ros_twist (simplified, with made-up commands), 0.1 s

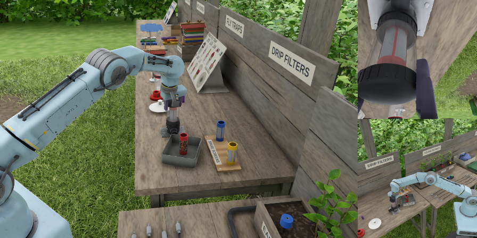R 762 18 134, 8 19 -98, -92 38 -1, 56. Camera -60 -641 669, 71 51 -49, 59 -81 1

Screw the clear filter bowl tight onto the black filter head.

twist: {linear: {x: 0.032, y: 0.032, z: -0.001}, angular: {x: 0.01, y: -0.01, z: -1.76}}
gripper: {position: 0.047}
